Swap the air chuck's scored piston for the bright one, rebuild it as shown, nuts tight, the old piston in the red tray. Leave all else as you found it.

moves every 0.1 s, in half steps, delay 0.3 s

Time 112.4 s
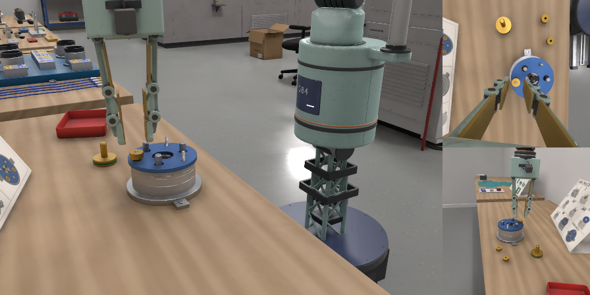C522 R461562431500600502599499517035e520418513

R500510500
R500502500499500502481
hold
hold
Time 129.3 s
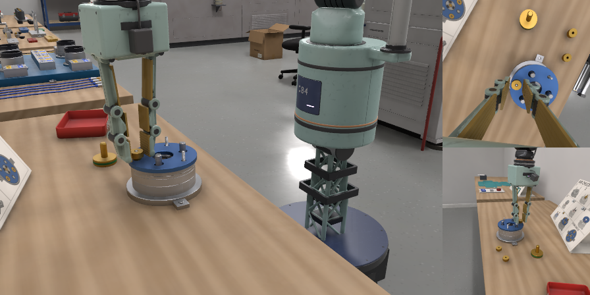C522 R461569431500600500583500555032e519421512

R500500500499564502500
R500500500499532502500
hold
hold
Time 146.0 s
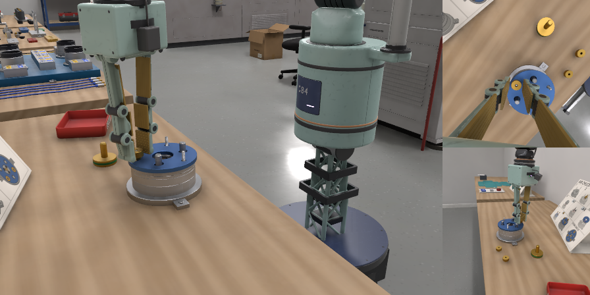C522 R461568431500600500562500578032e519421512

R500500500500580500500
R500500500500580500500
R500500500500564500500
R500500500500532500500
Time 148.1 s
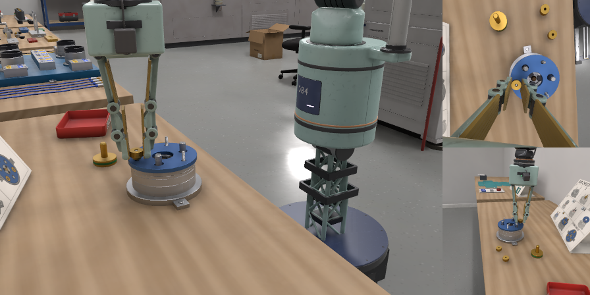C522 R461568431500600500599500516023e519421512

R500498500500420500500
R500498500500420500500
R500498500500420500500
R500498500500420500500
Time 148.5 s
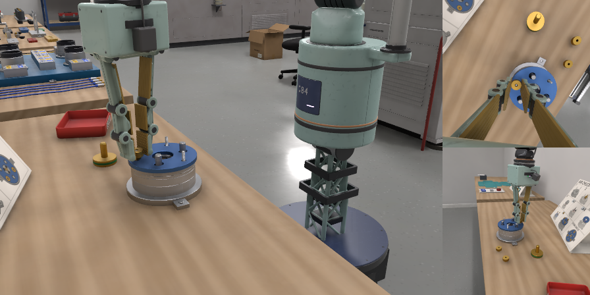C522 R461568431500600500565500576023e519420512

R500498500500420500500
R500498500499420502500
R500498500499420502500
R498498499500420500500
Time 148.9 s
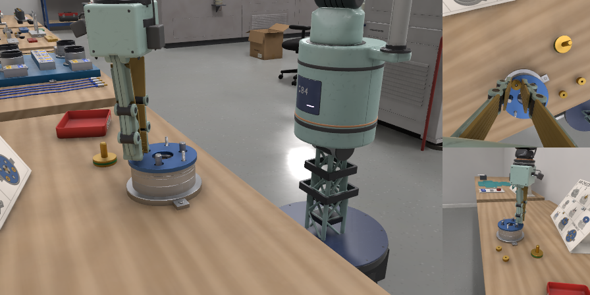C522 R461568431501600500509500600023e519421512

R498496499500420500500
R498496499500422500500
R500496500499420502500
R500496500500420500500
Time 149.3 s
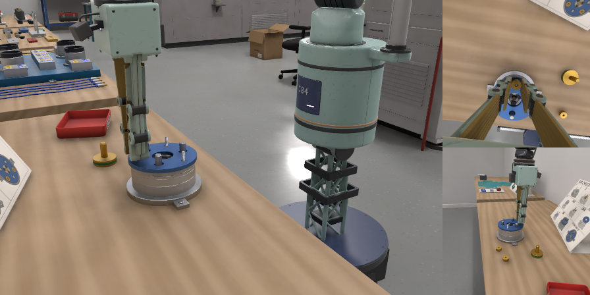C522 R461568431501600500449500586023e519420512

R500496500500420500500
R500496500500420500500
R500496500499420502500
R500496500499420502500
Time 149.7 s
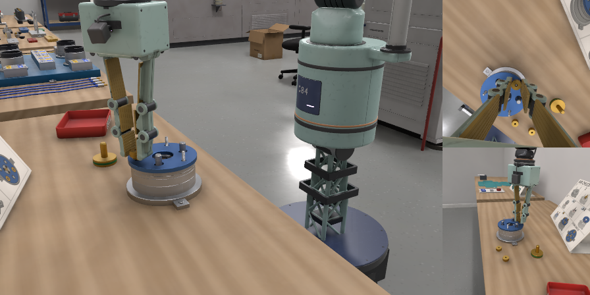C522 R461568431500600500409500541023e519421512

R500496500500420500500
R498496499500420500500
R500496500500422500500
R500496500500422500500
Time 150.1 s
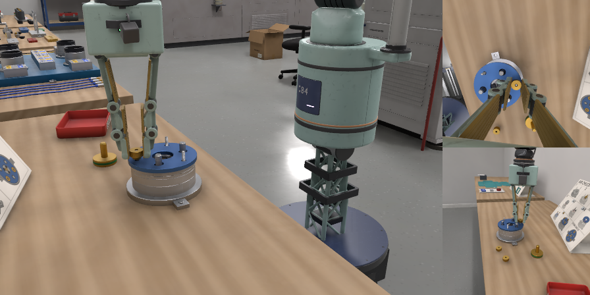C522 R461568431500600500401500488023e519420512

R501494498500420500500
R500494500500420500500
R500494500500420500500
R500494500500420500500
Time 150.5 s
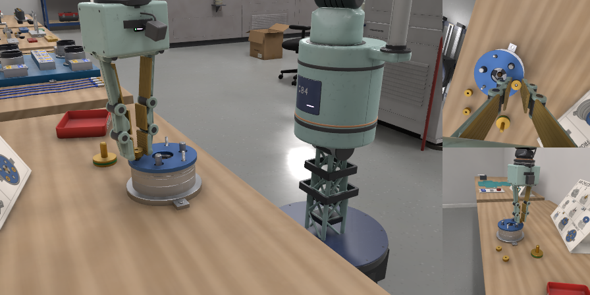C522 R461568431500600500432500427023e519420512

R500498500500420500500
R500502500500420500500
R500502500500420500500
R500500500500430500500
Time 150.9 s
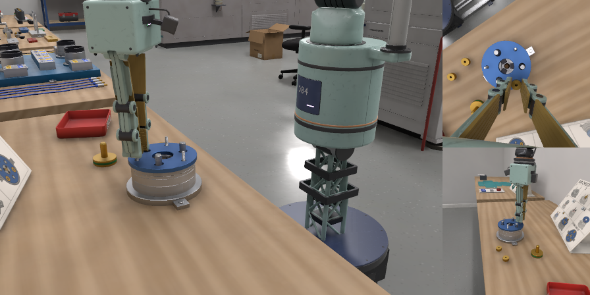C522 R461567431500600500487500401023e519420512

R500500500500460500500
hold
hold
hold
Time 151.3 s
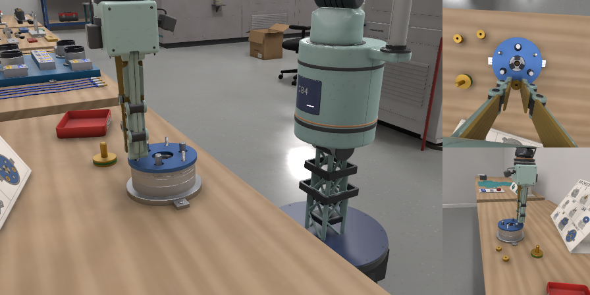C522 R461567431500600500540500409023e519420512

R500488500500520500500
R500476500500542500500
R502464501500558500500
R500462504500568500500
R500474516501572498500
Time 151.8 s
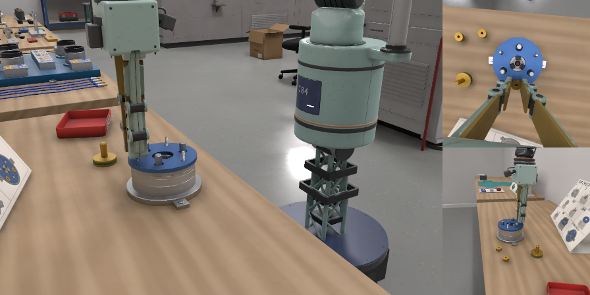C522 R461567431500600500536500407023e519420513

R500490531501574498500
R499502548501574498500
R499498564500572500500
R497496575500572500500
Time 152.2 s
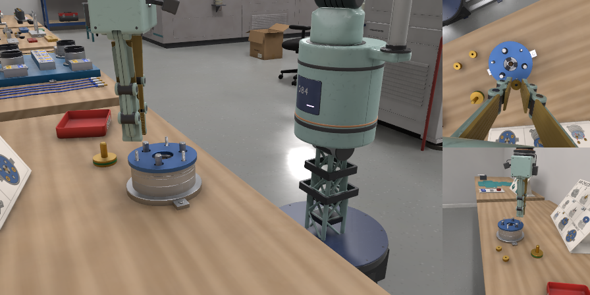C522 R461559432500600500487500401023e521415515

R497500582503574499500
R499508583504574498500
R498520581504574498500
R498544569504574498500
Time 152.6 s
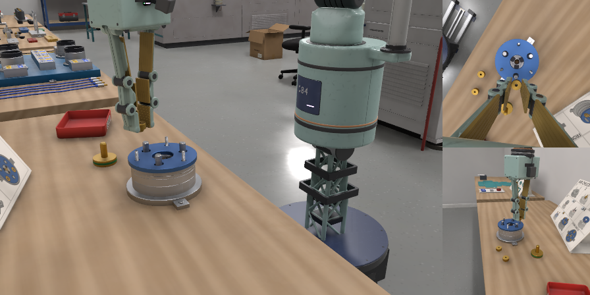C522 R461560446499600499436499424023e520407523

R498568555503574499500
R498582538503574499500
R500578523502574501500
R501564510502572501500
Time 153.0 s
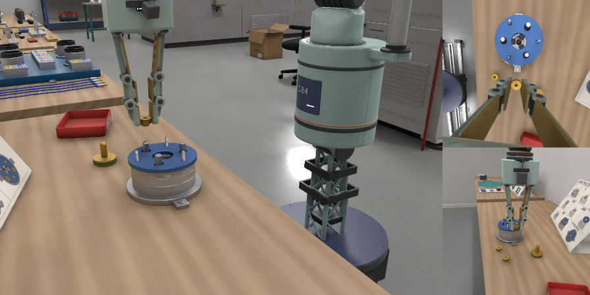C522 R461565463500600499404500471023e518402531

R501548503502568501500
R500532500499550502500
R500520500499528502500
R500508500500512500500
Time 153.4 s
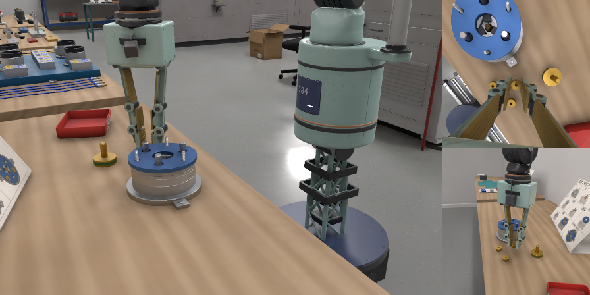C522 R461581469501600500404501528023e513409528

R500502500500504500500
hold
hold
R500502500500500500512
